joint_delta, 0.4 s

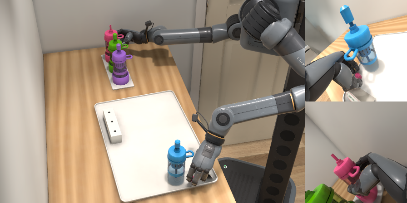R joints 19 -4 -12 65 17 -6 65, 720 -32 89, 51 82 -25, 85 -53 0, 50, tips 17 12 124, 26 78 125, 6 78 125, -14 43 57. L joints -60 11 15 128 -9 -55 86, 150 535 36, 16 0 -99, -3 -100 0, 26, tips 16 -25 123, 25 -68 124, 6 -68 124, -13 -40 66. Torso joints 772. Camera -85 1511 1183, 28 -72 -64, -93 -37 0

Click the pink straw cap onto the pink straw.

R500500500500500500500485t503531494i500486498m499484496r500500500 L506497498490494506502493t500496500i500504500m500505500r500500500
